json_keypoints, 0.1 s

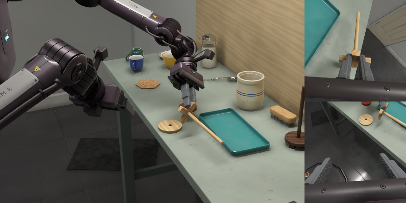R 374 -149 191, 32 63 -71, 89 -46 0, 97. L 612 26 95, -10 -83 -54, -71 -33 63, 15. Camera 345 -1175 695, 12 90 -43, 99 -15 -4
{"right": {"points": [335.0, -223.9, 276.7, 321.7, -121.8, 191.6, 425.6, -175.7, 191.3]}, "left": {"points": [624.0, 126.3, 160.1, 599.8, 20.7, 105.7, 624.2, 32.0, 84.0]}}

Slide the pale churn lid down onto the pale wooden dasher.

{"right": {"points": [355.9, -200.5, 260.4, 343.2, -98.4, 175.5, 447.0, -152.4, 175.5]}, "left": {"points": [613.6, 163.2, 167.6, 604.5, 58.6, 108.7, 620.5, 64.9, 98.4]}}
